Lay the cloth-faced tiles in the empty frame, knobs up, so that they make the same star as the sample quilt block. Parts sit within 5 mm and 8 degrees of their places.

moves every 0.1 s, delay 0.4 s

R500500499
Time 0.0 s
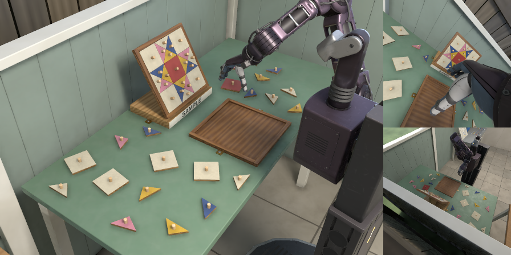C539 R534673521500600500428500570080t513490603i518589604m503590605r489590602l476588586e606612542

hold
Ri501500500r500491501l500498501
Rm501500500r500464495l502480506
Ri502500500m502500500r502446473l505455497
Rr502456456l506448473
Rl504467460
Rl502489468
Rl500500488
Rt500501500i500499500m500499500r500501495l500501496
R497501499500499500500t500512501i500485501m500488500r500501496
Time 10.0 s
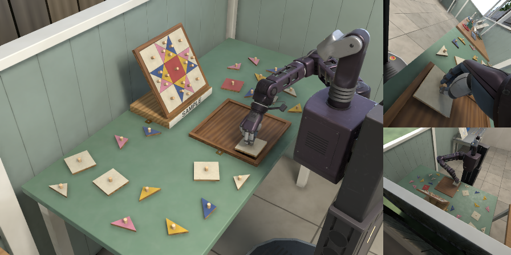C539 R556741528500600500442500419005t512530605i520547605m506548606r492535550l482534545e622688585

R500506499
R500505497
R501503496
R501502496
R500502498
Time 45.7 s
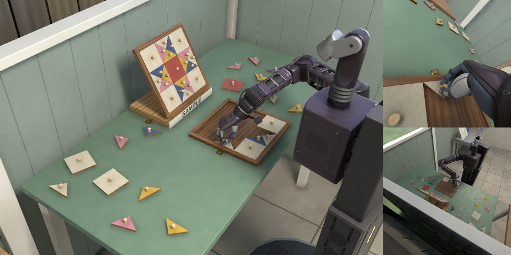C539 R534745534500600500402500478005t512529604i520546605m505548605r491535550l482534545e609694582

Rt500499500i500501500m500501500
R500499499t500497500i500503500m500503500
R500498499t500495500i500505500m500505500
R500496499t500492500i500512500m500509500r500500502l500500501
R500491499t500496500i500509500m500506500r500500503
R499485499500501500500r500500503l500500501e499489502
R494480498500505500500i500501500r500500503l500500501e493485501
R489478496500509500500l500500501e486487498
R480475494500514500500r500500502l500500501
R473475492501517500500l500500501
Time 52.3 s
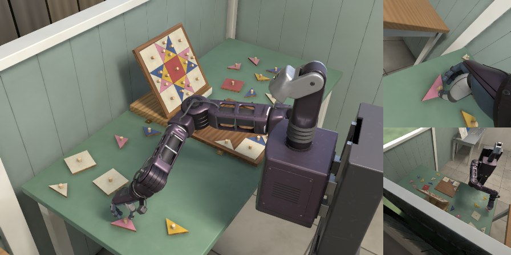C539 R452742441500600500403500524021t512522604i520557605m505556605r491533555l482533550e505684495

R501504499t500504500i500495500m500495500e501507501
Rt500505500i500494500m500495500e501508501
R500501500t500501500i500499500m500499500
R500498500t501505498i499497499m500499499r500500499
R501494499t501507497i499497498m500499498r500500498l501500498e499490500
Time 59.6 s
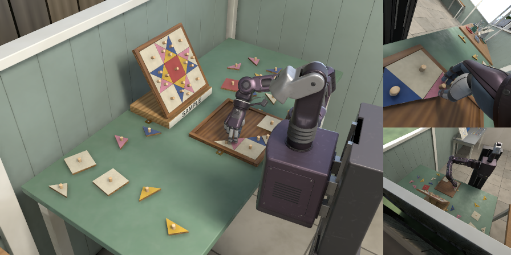C539 R543742536500600500452500412022t513522605i520557606m505557605r492534552l482534547e613683542

R448500476500503500500
R448501475500503500500l501499502
R449500475500504501500r500500501
R448499476500504501500e448489505
R448500476500503501500e447490502
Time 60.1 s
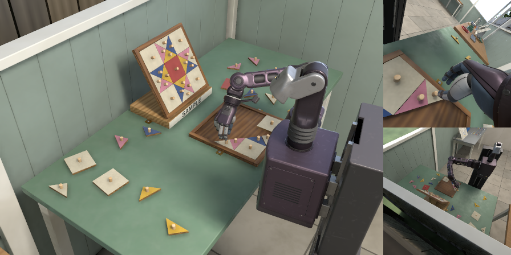C539 R528736529500600500449500414022t513522605i520556606m505556605r492534554l481534548e599679547

R448500475500503501500e445491497
R449500475500504501500
R448499476501504501500
R448499476501504501500
R449501475500504501500
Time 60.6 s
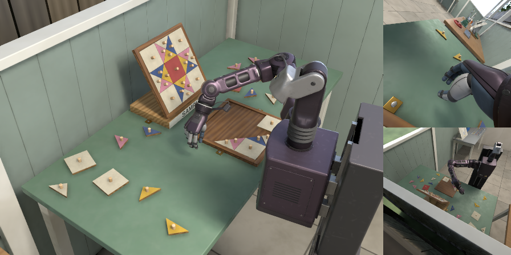C539 R501736517500600500444500417022t513522605i520556606m505556605r492534556l482533550e571674549

R448500475500504501500e450500479
R449500476500503501500e453500476
R448499475500503501500
R449500475501504501500
R448500475501504501500
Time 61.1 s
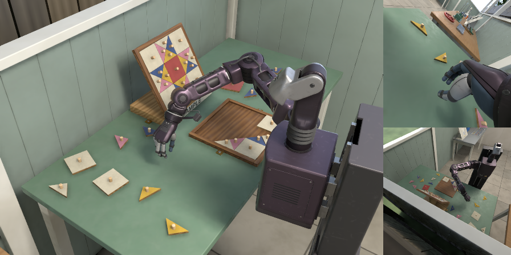C539 R475736504501600500439500421022t513522605i520556606m505556605r492534556l482533550e544673541

R449500476501504501500
R454503478501504501500
R460507481501504501500
R472510487500503501500
R482511491500502501500
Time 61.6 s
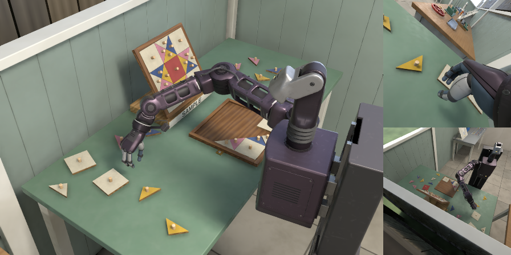C539 R448736491501600500434500425022t513522605i520556606m505556605r492534556l482533550e521676524

R492509496
R497507498
hold
hold
R501500499
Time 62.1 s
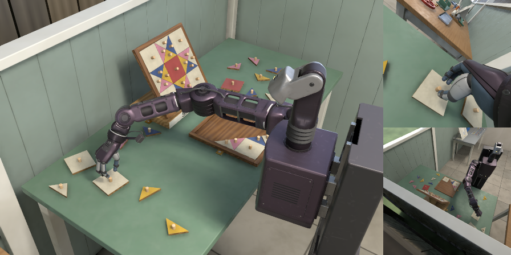C539 R432741484501600499431500428022t513522605i520556606m505556605r492534556l482533550e511684508

hold
R501500499t500506500i500494500m500495500
R501504500
R501509500t500506500i500493500m500495500
R501511500t500506500i500493500m500495500
R501509499t500505500i500493500m500495500e498502497
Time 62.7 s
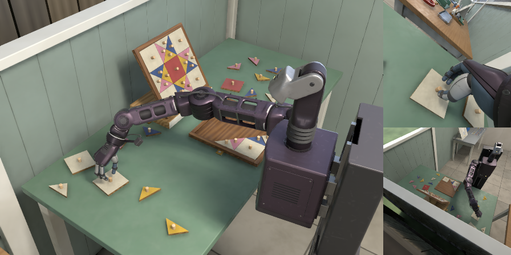C539 R432742484500600500431500428020t513523605i520555606m505556605r492534556l482533550e511685508

R501506499t500505500i500493500m500495500e500500498
R500503499t500503499i500497499m500499500
Rt501508497i499496498m500498498r500500499l500500499
Ri499497498m500497498r500500497l500500498
R501496499t501509497
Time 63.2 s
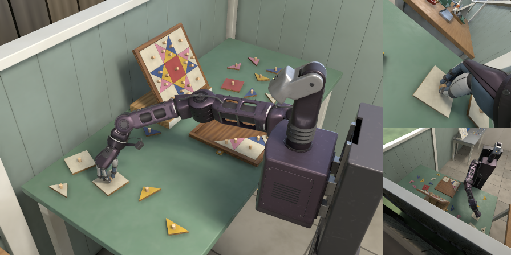C539 R432746484500600500431500428005t513529605i521546607m505548606r492534556l482533550e511686507

R502490500t501507498i499499499m500498499l500500498
R505481503500502500500i499500499r500500498l500500498
R510474508500504500500t501506498
R520474518501508500500i500500499r500501498l500501498
R529478526500512500500t502507498i500500499
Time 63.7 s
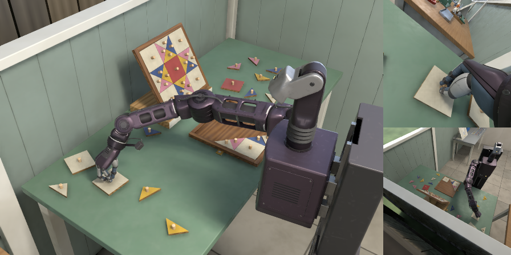C539 R432745484500600500431500428003t512529605i520543606m505548605r492534553l482533548e511686508

R537487532500514500500t502508498i500500499e535469540
R541495536500514500500i500499499r500501499e537474536
R543498537499514499500e540477532
R542499537499513499500i500499499e542484529
R542499537500513499500e544493528
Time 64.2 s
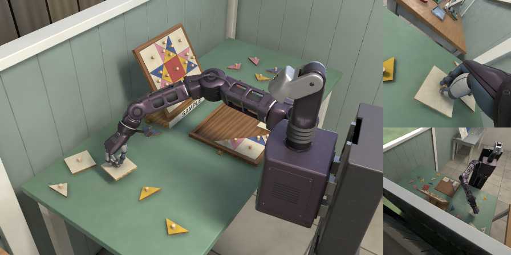C539 R443735495499600501420500440004t512529605i520544606m505548605r492534551l482534546e523672525

R542500537500514499500e549504528
R542500537500514499500e552512526
R543500538500514500500e553513522
R542499537501514500500
R542499537500514499500t503507498i499500499e551510512
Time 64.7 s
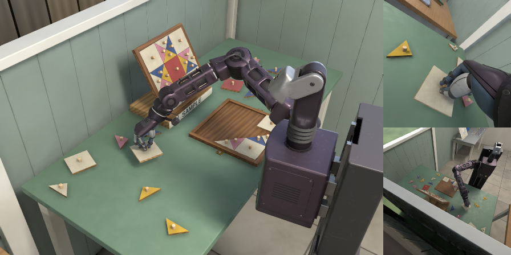C539 R465734515500600500408500462003t512529605i520543606m505548605r492535550l482534546e545665541

R542499537500514499500i499500499e550512508
R542500538500514499500t503508498i499499499
R541499537501513500500t502508498i500499499
R541500537500513500500i500499499
R542500537500514499500t502507498i500500499
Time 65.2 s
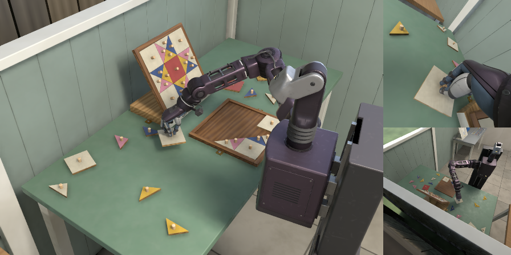C539 R487734536500600500401500487004t512529605i520544606m505548605r492535550l482534546e573671549

R542499537500514499500t502506498i500500499
R541499537501514500500i500500499
R541500537500514500500t502507498i500500499
R541500537500514499500
R540499537500514499500i499500499r500500501
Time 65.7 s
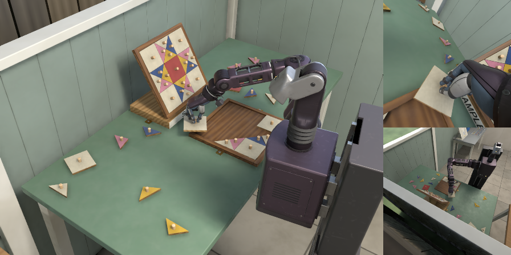C539 R508734556500600500401500512004t513529605i520544606m505548605r492535550l482534546e597677548

R540499538501514499500
R540500537501514499500
R536502532500514500500e515510491
R530505527500513500500
R520508519501511500500i500500499
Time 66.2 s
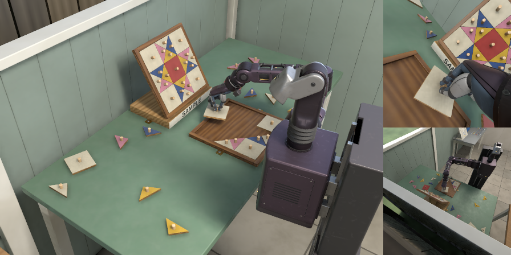C539 R530734576500600500407500536004t513529605i520544606m505548605r492535551l482534546e612683542

R512510511501508499500i500500499
R504509504i500500499
R501507501500502500500i500500499
R500504499
R499502499
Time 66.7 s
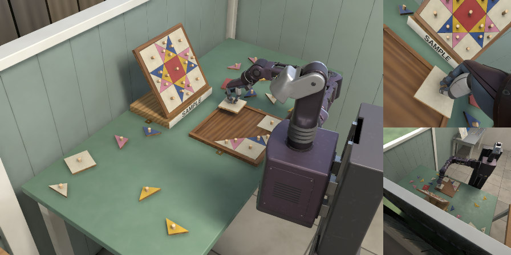C539 R544738589500600500416500555004t513529605i520544606m505548605r492535551l482534546e618686539

hold
hold
hold
R499501498501502500500
R499504497501503500500
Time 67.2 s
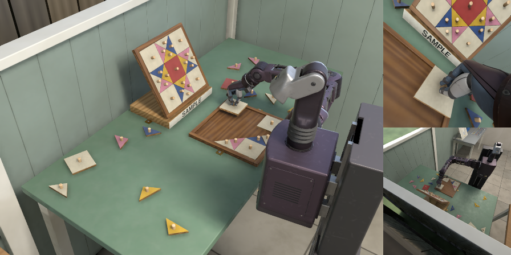C539 R544740590500600500417500556004t513529605i520544606m505548605r492535551l482534546e617686539

R499506497500503500500
R499507499
R499506499
R500506499
R499504501
R499503502
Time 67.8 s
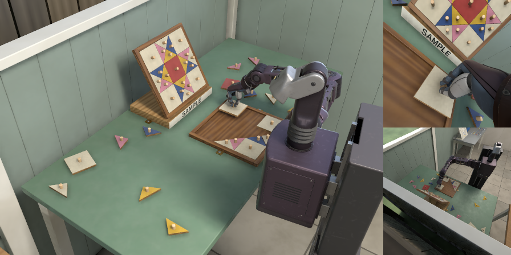C539 R544742589500600500419500559004t513529605i520544606m505548605r492535551l482534546e617685540

R499502501
R499502500
Rt501507498i500500499
hold
Ri500500499
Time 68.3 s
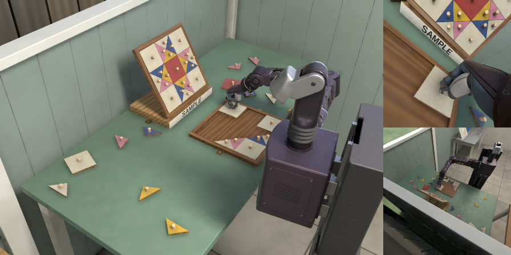C539 R543745590500600500419500559004t513529605i520544606m505548605r492535551l482534546e616685540

Rt501508498i500500499m500498500r500500499
Rt501506499m500499500
Rt500502500r499500500
R500500499t500499500i500501501m500501500r500500501
Rt500497500i500504501m500503500
Rt500495500i500507501m500506500
R499498499t500491499i499516500m500511500r500500502l500500501
R499495499t500495499i499512499m500507500r500499503l500500502
R499490499t500498500i500507499m500503500l500500502
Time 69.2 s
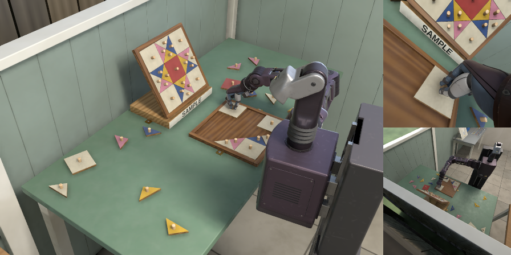C539 R543745590500600500419500559006t512528605i520544606m505549605r492535551l482534546e616685540

R501485499t500501500m500499500r500499502
R508482500500498500500r500500502l501499503
R518482500500497499500
R533488501500496499500r500500501e519513486
R545495502500495500500
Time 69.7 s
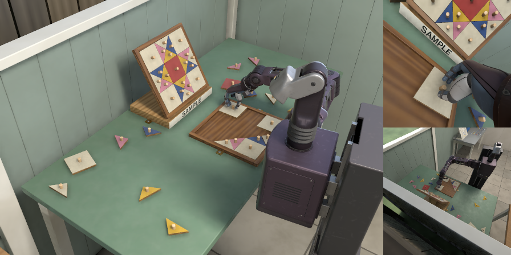C539 R543742590500600500419500559024t512521605i519557606m505558605r492534554l482534547e617685540

R551499503500494500500
R552500503500494500500
R551500502500494500500
R551500502500494499500
R551500503500494499500e510508488
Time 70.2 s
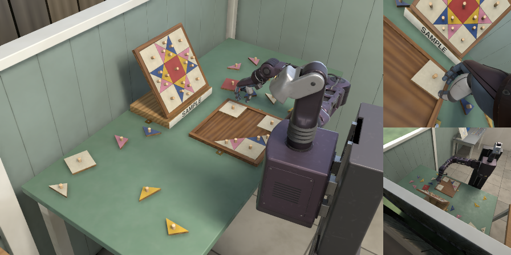C539 R559736591500600500416499554022t512522605i520557606m505557605r492534556l482533550e628691532

R551500503499494499500e506509491
R551500503499494500500e504505494
R550500503500494500500e505492496
R546503502500494499500e503486501
R539506502500495499500e499486506
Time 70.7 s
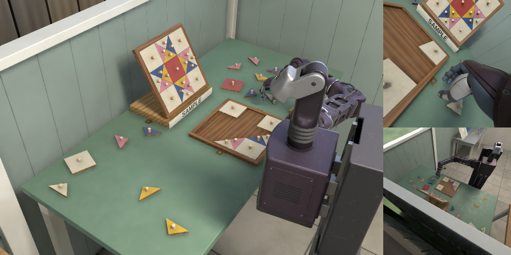C539 R586737593500600500410499544022t512522605i520557606m505557605r492534556l482533550e635695524

R527509502500496499500e496491507
R517510501500497499500e496492505
R508509500e496495506
R502506500e497497504
R499503500
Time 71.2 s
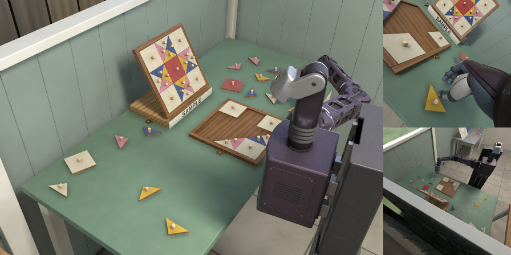C539 R610738595499600500406499535022t512522605i520557606m505557605r492534556l482533550e636690524

hold
hold
hold
hold
hold
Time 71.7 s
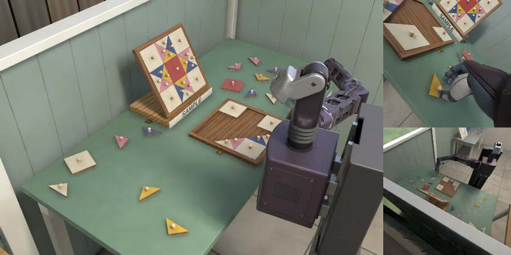C539 R614742596500600500406500533022t512522605i520557606m505557605r492534556l482533550e635689525

R498499499
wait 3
R499505498t500505500i500494500m500495500
R499509498
R499510499t500505500i500493500m500495500
R499509499t500505500i500493500m500495500
R498506499t500505500i500493500m500495500
R499503499t500505500i500493499m500495500
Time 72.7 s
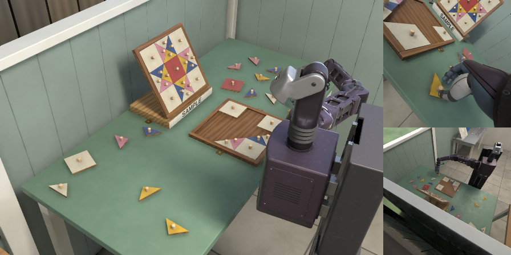C539 R613744595500600500406500533015t512525605i520553606m505553605r492534556l482533550e635690525

Rt500500499i500497499m500495500
Rt501505499i499496499m500498499r500500499
R499496499t501508497m500498498r500500497l500500498
R498489499i499497499
R494480496501499500500l500500498
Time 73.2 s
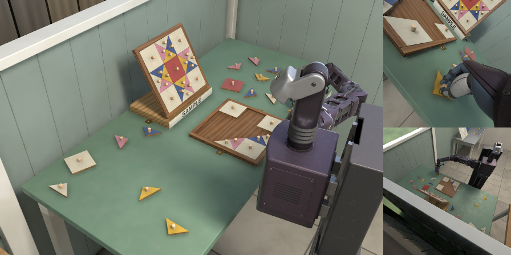C539 R613747595500600500406500533005t512528605i520546606m505548606r492534556l482533550e635691525

R489475490501498500500t500506498i499496498r500500498l500500498
R480475482500497500500r500500498
R471479474499496500500
R463488468500495500500t501506499r500501498l500501498
R460496465500495500500
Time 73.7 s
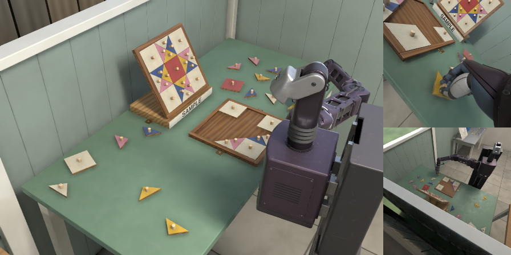C539 R612740594500600501405500532005t513530604i520546606m506548605r492534553l482533548e637688523

R458499464499495501500
R457500463499494501500
R457500463499494501500
R458500463500495500500
R458500463500495500500
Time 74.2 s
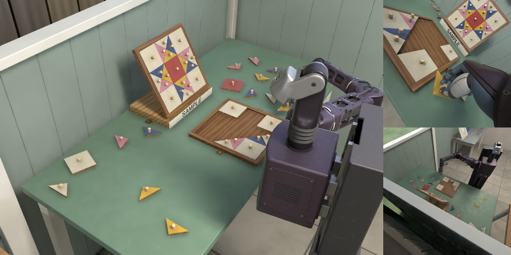C539 R594734578500600501403500524005t512529605i520546606m506548605r492535550l482534545e644684515

R459501464500495501500
R463503468499495501500
R468506473499495500500
R478508481499495500500
R487510489
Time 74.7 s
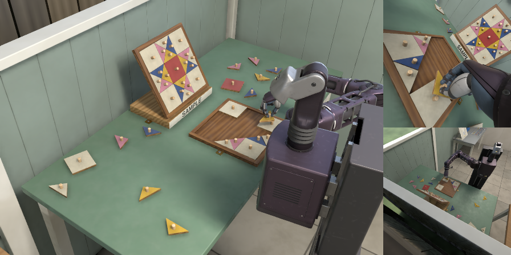C539 R573734559500600501401500515005t512530605i520546606m506548605r492535550l482534545e645680514

R494509494500498501500
R497507498
R498505499
hold
hold
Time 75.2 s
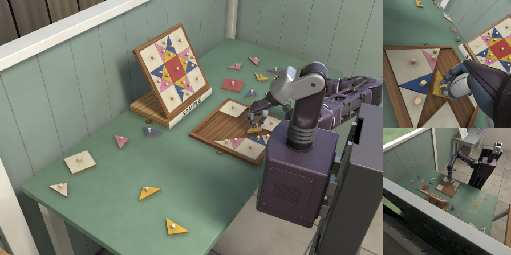C539 R563739550500600500400500509005t512530605i520546606m506548605r492535550l482534545e642679518

hold
R500502499500503500500
R499505499500505500500t502507498i499497499
R499507499500504500500
R499507499e499504500
R499507499e500505500
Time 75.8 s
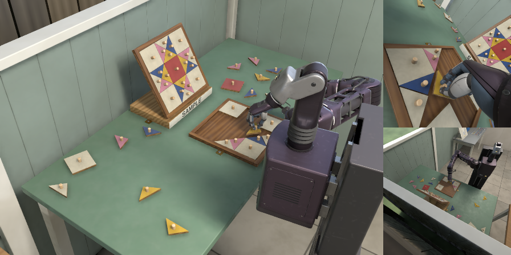C539 R563740550500600500400500508005t512530605i520546606m506548605r492535550l482534545e642679518

R499506499e499504501
R499505499
R499504498
R499502498
R499502499
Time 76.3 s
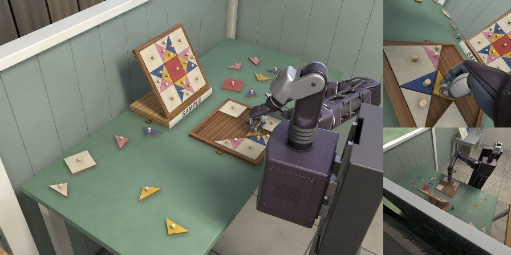C539 R563744550499600500401499513005t513530605i520546606m506548605r492535550l482534545e642680518

R499501499500500499500
R499501499
hold
hold
Rt500503499i500498499m500498499
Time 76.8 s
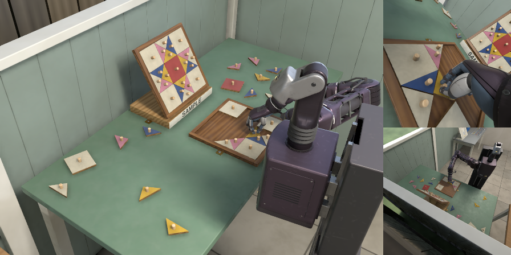C539 R563745549500600500401500513004t513530605i520546606m506548605r492535550l482534545e642680519

R499500499t500499500i500499500m500499500
Rt500498500i500502500m500502500
Rt500496500i500505500m500505500
R499498499t500492500i500511500m500510500r500500501l500500501
R499496500t500494500i499511500r500500502
R499490500i500506500m500504500
R498485499l500500501
R491482495500498500500r499500502l500500501
R482482490500495500500l500500501
